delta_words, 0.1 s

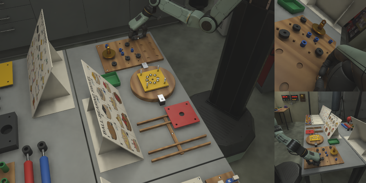R -17 1069 1379, 0 100 0, -95 0 -31, 2, tips 22 38 128, 25 67 130, 8 52 86, -14 49 76. Base. Camera 1071, -1 75 66, 100 2 0

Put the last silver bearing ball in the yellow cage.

R up 13 close 2t501506498i501495497m500500496r500500497 B500500500
